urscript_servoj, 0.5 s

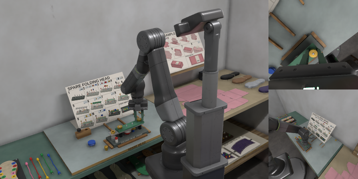R joints -16 27 109 0 44 44, 430 40 906, 0 0 -100, -46 -89 0, 28. Torso joints 440. Base. Camera -876 551 1699, 86 -33 -39, -38 -92 -7
servoj([-0.2824, 0.4772, 1.9032, 0.0031, 0.7601, 0.7635])
rq_move(190)
set_torso([0.440])
set_base([0.000, 0.000, 0.0000])

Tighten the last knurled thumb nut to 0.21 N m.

servoj([-0.2816, 0.4780, 1.9041, 0.0032, 0.7589, 0.9830])
rq_move(255)
set_base([0.000, 0.000, -0.0001])
